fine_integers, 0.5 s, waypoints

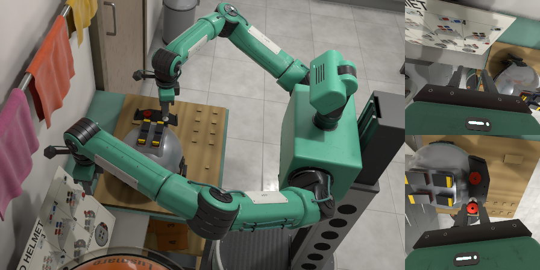R 569 -45 282, -1 1 -100, 30 -95 -1, 25. L 704 317 313, 0 0 -100, 4 -100 0, 45. Base. Camera 388 966 1350, 3 -66 -75, -98 -15 10
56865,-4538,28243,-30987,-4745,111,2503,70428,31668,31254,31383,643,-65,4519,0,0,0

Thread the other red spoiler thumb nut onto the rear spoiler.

56619,-4509,27093,-30957,-4876,151,1942,70452,31682,31214,31389,645,-71,4519,1,-10,-2
